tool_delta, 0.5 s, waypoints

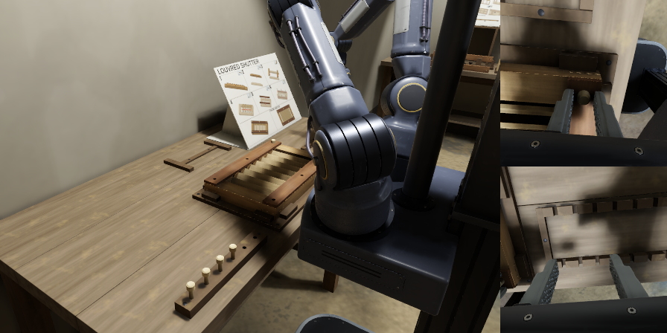R 276 375 1195, 0 100 0, 54 0 84, 60. L 238 449 1021, -1 100 -2, 84 0 -55, 23. Base. Camera 1338, 1 44 90, 100 -2 0

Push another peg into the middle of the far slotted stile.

R500500500500500500500 L490501484500500500507 B500500500
